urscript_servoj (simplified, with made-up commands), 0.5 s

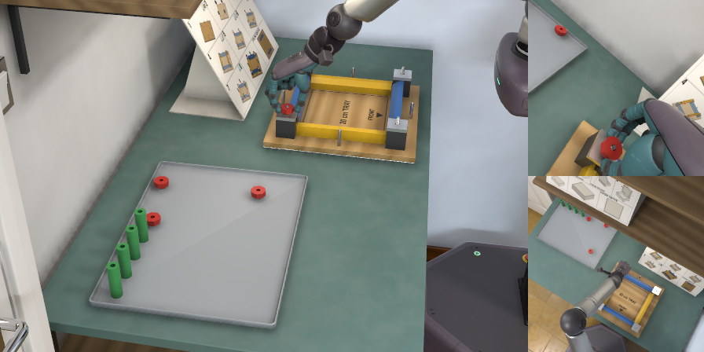R joints -41 48 -34 98 73 10 -46, 615 144 892, 0 -1 -100, 100 1 0, 27, tips 15 26 125, 24 67 126, 7 67 126, -10 41 66, -21 39 60. Torso joints 698. Base. Camera 414 1660 1755, 14 -81 -57, -99 -17 0
servoj([-0.7160, 0.8369, -0.5877, 1.7159, 1.2798, 0.1777, -0.8008])
rq_move(184)
set_thumb([0.015, 0.026, 0.125])
set_index([0.024, 0.067, 0.126])
set_middle([0.007, 0.067, 0.126])
set_ring([-0.010, 0.041, 0.066])
set_little([-0.021, 0.039, 0.060])
set_torso([0.698])
set_base([0.000, 0.000, 0.0000])

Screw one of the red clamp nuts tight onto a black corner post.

servoj([-0.8753, 0.9297, -0.7872, 1.7015, 1.2140, 0.2558, -0.5102])
rq_move(238)
set_thumb([0.018, 0.061, 0.110])
set_index([0.022, 0.049, 0.119])
set_middle([0.005, 0.050, 0.118])
set_ring([-0.010, 0.041, 0.061])
set_little([-0.020, 0.040, 0.055])
set_base([0.000, 0.000, -0.0001])
